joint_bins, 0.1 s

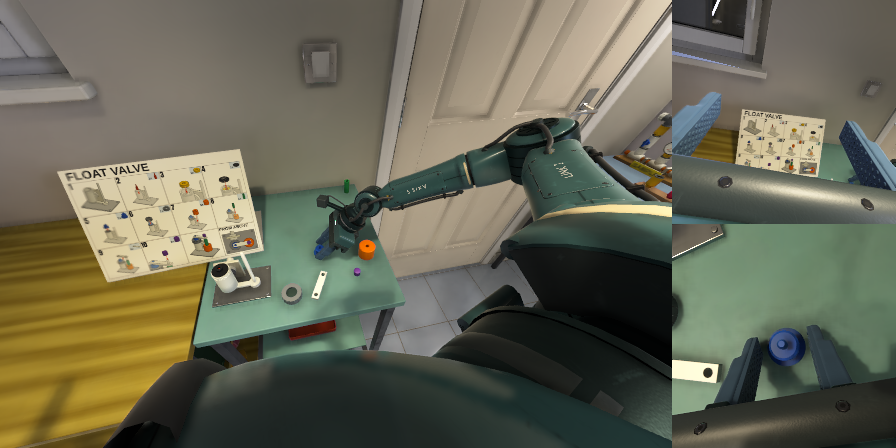R joints 84 58 -119 99 -77 24 -34, 478 -212 20, 29 51 -81, 87 -49 0, 42. L joints 29 66 58 131 -79 90 20, 286 354 564, 92 -39 -7, -39 -92 -1, 110. Torso joints 406. Base. Head -30 45. Camera 99 -41 536, 61 -35 -71, -50 -86 0

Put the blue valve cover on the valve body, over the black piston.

128 127 128 127 128 128 128 40 128 128 128 128 128 128 128 255 128 128 128 128 128 128
